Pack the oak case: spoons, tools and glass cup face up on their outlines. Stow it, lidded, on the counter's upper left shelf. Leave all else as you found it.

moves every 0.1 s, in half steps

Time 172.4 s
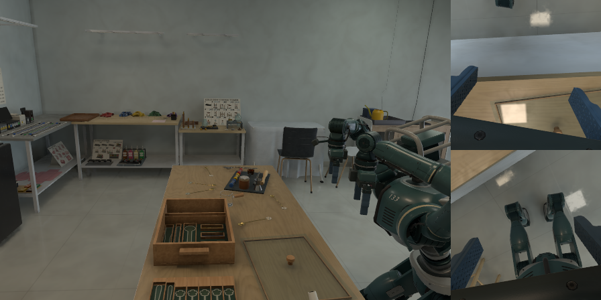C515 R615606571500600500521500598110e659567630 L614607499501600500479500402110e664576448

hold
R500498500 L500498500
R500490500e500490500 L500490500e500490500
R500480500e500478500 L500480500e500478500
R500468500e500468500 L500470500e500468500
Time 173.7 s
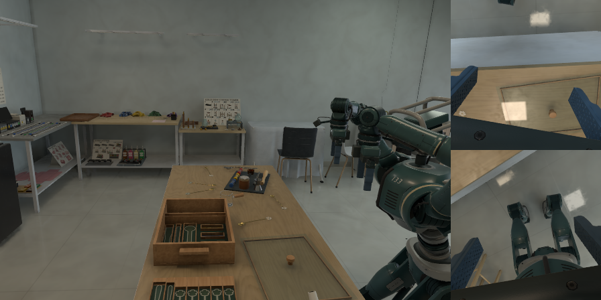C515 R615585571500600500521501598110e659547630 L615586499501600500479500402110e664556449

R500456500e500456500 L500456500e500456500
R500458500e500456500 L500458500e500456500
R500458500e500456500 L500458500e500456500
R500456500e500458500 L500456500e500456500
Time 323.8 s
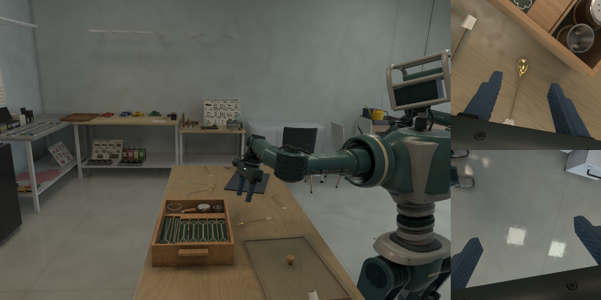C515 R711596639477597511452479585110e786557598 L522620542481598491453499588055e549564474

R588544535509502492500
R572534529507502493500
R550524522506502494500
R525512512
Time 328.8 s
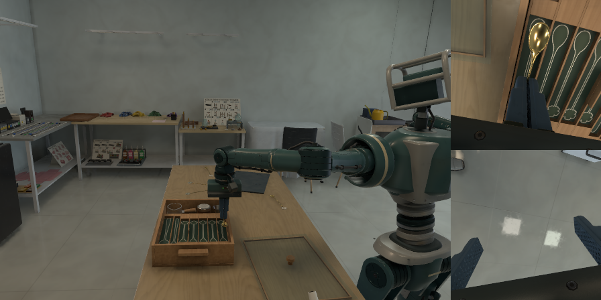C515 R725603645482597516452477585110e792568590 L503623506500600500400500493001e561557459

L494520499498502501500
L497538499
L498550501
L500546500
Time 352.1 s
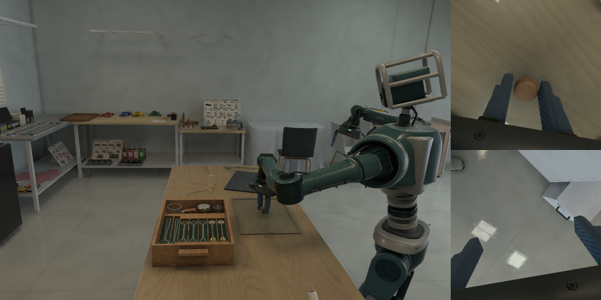C515 R662603677476597506418477553110e746568659 L545644565500600500443500582035e553588490

hold
L500500500
R500496500496502501500 L500490500
R497490499489506502500 L500478500
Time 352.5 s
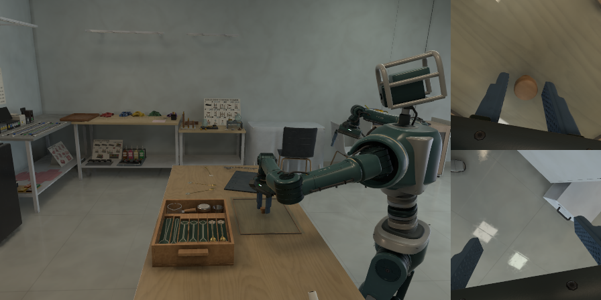C515 R662602677476597504419478554110e746568659 L545643565500600500443500582041e553588490

R494478499480512506500 L501452497
R493468500469518508500 L499430491
R490454499458526513500 L494412480500498500500
R486446500452530518500 L488406464500496500540
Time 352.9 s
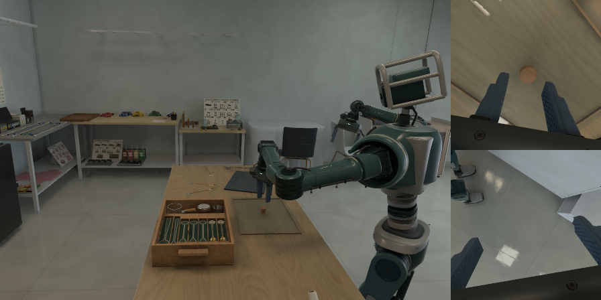C515 R660595677468593484429488570110e745566660 L544628562500600500443500582041e552584489

R486446500454528521500 L482410445500492500540
R487452502462524518500 L476422427500490500540
R491466501473518513500 L472438415500488500540
R493476500482512509500 L468448408500488500540
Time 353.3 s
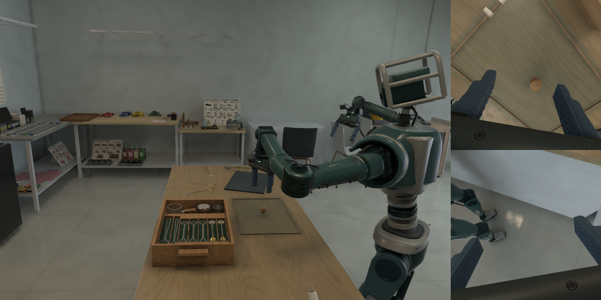C515 R658586677454583468442499582110e745566660 L539612547499600500437499577074e555577478

R496488501492506506500 L467454404499488498540
L467456404499488498500
L467458404500486500500
R500500500500500500500 L466458405500486500500
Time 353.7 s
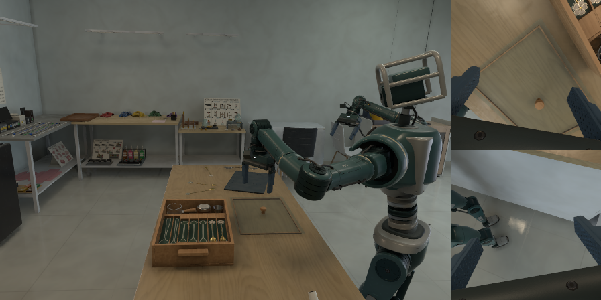C515 R657585677452581467443500582110e745566660 L532603526500600500429499571109e563572464

L469460410500488500500
L474464421500490500500
L480474441498492501500
L487484463
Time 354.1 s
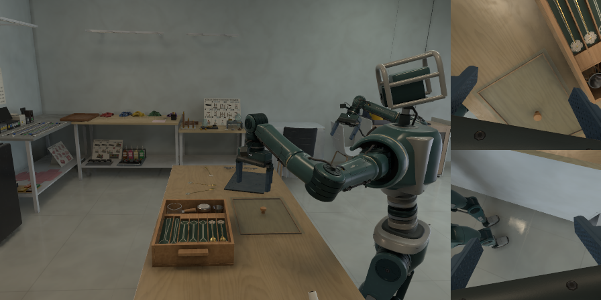C515 R657585677452581467443500583110e745566660 L527596512500600500425499566109e569570456

R500502500 L492492481500498500500
L497498495500498500500
L500500500
hold
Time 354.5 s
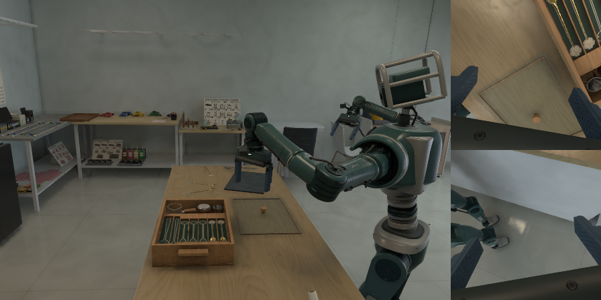C515 R657585677452581467443500582110e745566660 L526595510500600500424499565109e570570456

hold
B502498497
B505495491
B509490484
B514485477
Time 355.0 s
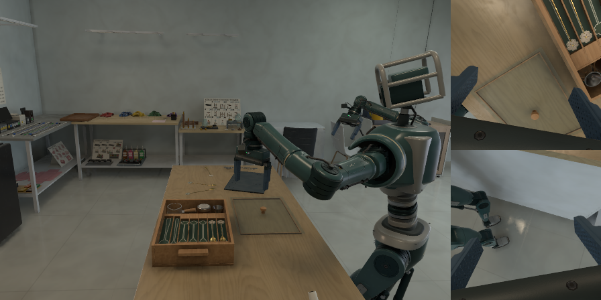C515 R660585679451581468445500584110e748566661 L525595516500600501426499567109e568570461

B518480469
B522476462
B525472457
B527469452
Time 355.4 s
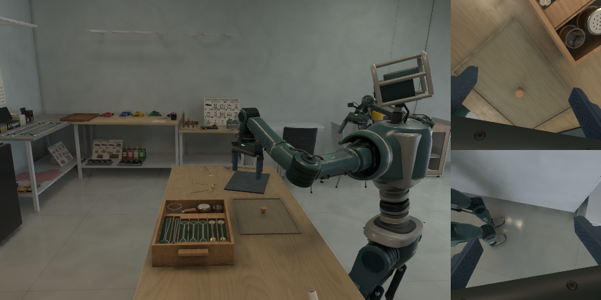C515 R674585693448581473455500589110e759566665 L523595545500600500433499574109e559570485

B530466447
B532463443
B533461441
B534459438
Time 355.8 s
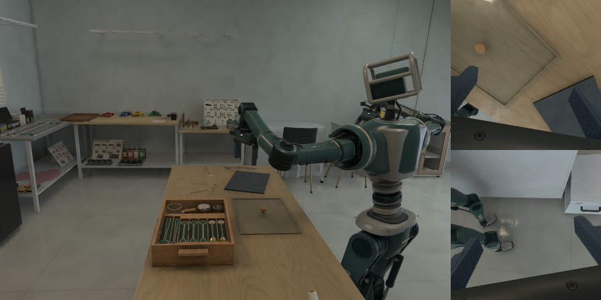C515 R699585711444581482470500595110e778566670 L525595589500600500446500584109e552570525

B535459437
B535459437
B535460438
B534461439
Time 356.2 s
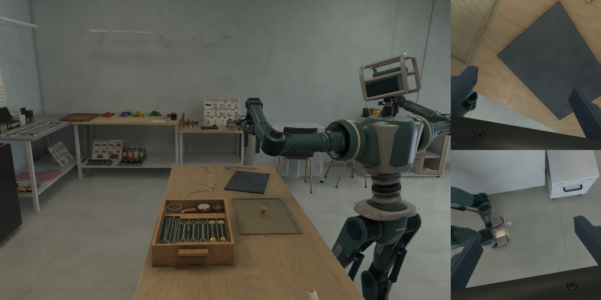C515 R730585726442581493488500599110e800566671 L537595639500600500463500593109e551570570

B533462441
B531464445
B528467450
B525471455
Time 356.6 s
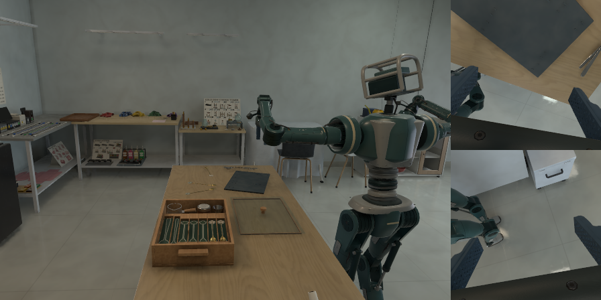C515 R760585735441581502504500600110e820566669 L555595680500600500478500598109e557570610

B523475460
B519479466
B516483473
B511487480
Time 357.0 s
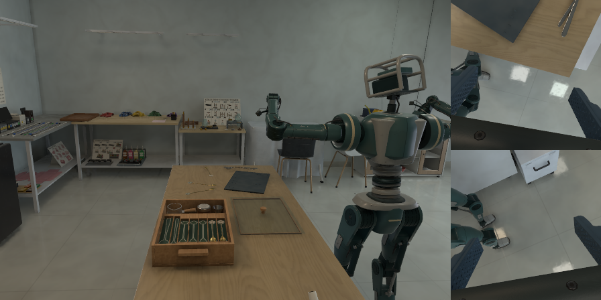C515 R779585738442581508514500599110e831566665 L569595704500600500489500599109e564570634

B507492488
B503497495
B503499500
B506499502
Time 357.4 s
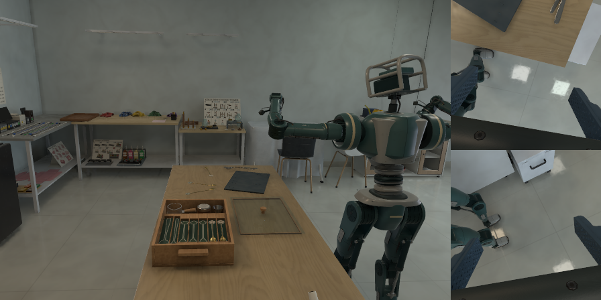C515 R783585738442581510516500599110e834566665 L573595709500600500491500600109e566570640

B511497503
B515496503
B520494505
B524493506
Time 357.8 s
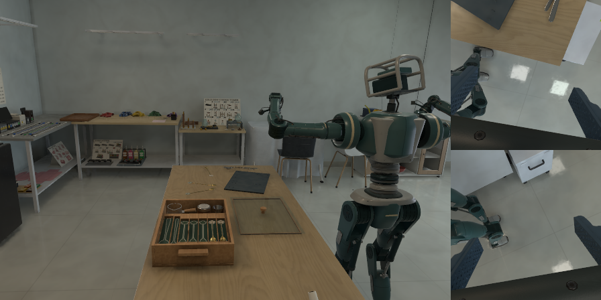C515 R783585745442581509515500599110e835566672 L573595713500600501490499599109e567570644

B528492507
B532492508
B537491509
B540489510
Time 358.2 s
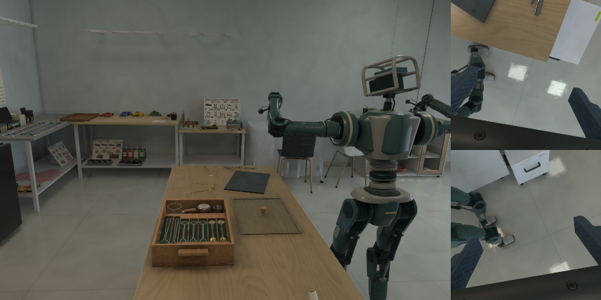C515 R782585760442581508513500599110e836566689 L573595724500600501487499599109e569570654

B544488511
B548487512
B551487513
B554486514
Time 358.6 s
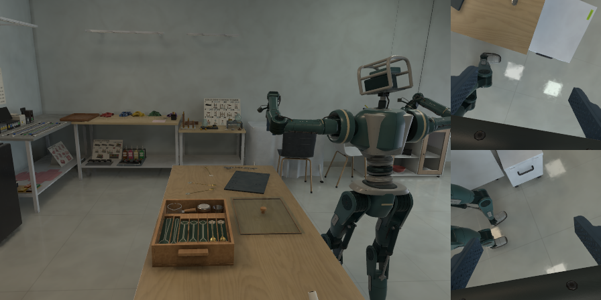C515 R781585783442581506510500600110e837566714 L573595740500600501484499599109e572570670

B557485514
B561484515
B563484516
B565483517
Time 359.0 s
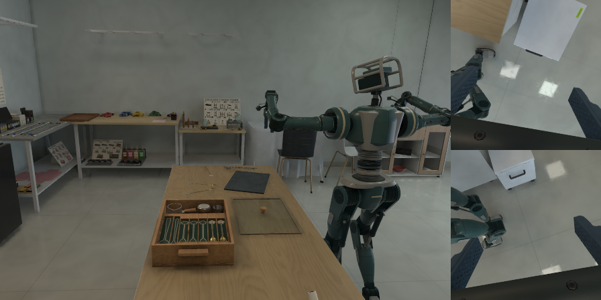C515 R778585812441581503505500600110e837566745 L572595760500600501480499598109e574570690

B567483517
B569482517
B571482518
B572481518
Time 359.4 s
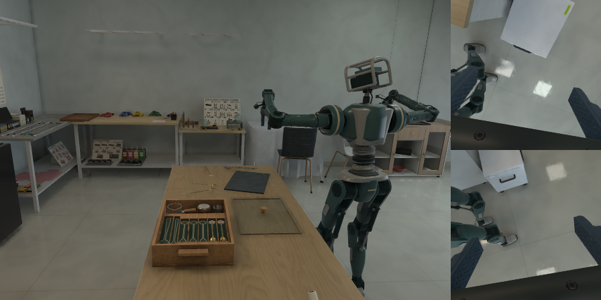C515 R773585845441581500500500600110e835566782 L570595782500600501475499597109e575570713

B574481519
B575481519
B576481519
B576480519
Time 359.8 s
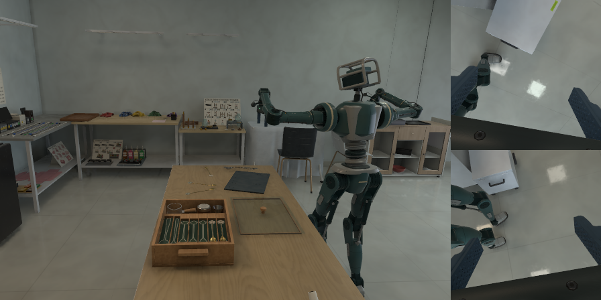C515 R765585881441581497495500600110e831566821 L567595807500600500469499595109e575570738

B576480519
B575481519
B575481519
B574481519
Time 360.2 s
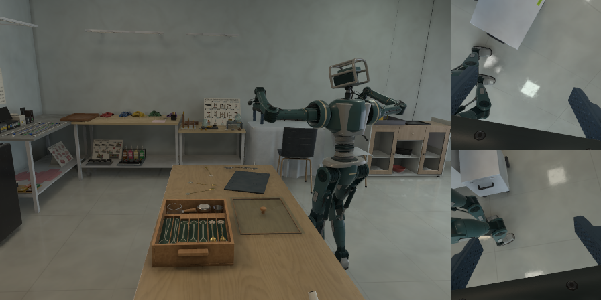C515 R756585917442581493489500599110e825566860 L562595832500600500464499593109e574570763

B574481518
B573481518
B571481518
B569482518
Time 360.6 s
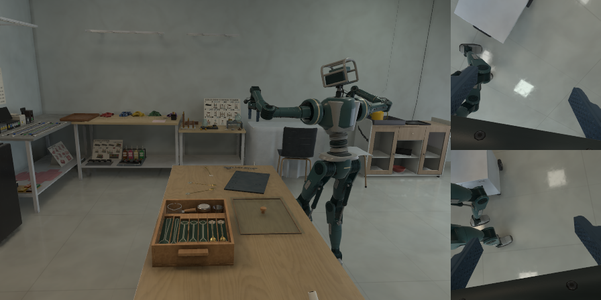C515 R745585951442581490484500599110e817566898 L556595855500600500459499591109e572570788

B566483517
B564483516
B562484515
B560485515
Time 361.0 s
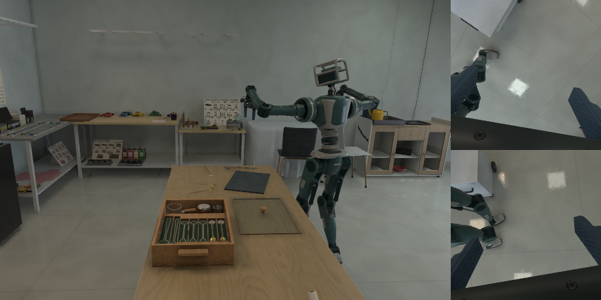C515 R734585980443581487479500598110e808566931 L549595876500600500455499589109e569570809

B557485514
B554486514
B550487513
B546488512
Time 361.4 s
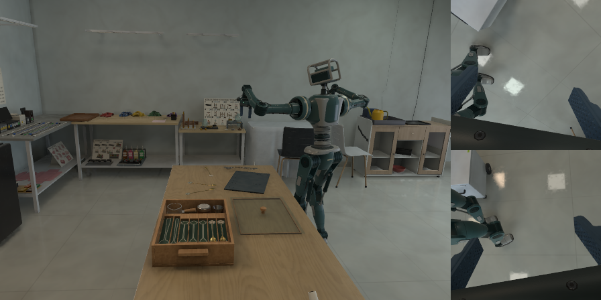C515 R723585999443581485475500597110e799566959 L543595893500600500451500587109e565570827

B542488510
B539489510
B536491509
B531492508
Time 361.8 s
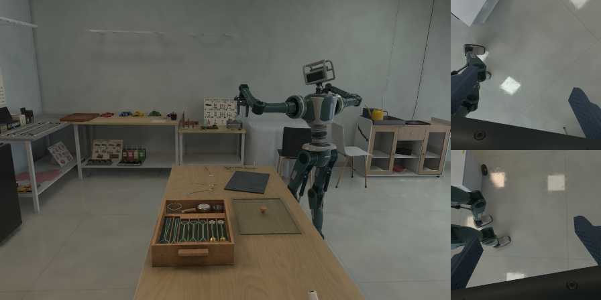C515 R715585999444581483472500596110e793566979 L538595906500600500449500586109e562570840

B527493507
B523494506
B519495505
B514496503
